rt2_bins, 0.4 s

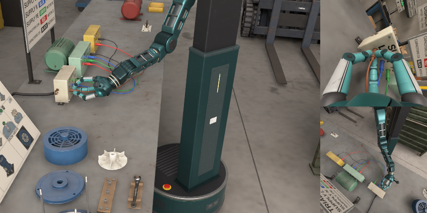R 77 626 51, 63 74 -24, 74 -47 49, 6, tips 0 -12 151, 10 6 151, -10 6 151. Base. Camera -1281 1259 815, 67 -55 -49, -61 -79 5

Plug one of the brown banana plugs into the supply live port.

0 126 127 128 128 128 128 236 128 124 130 133 131 132 124 131 132 128 128 128
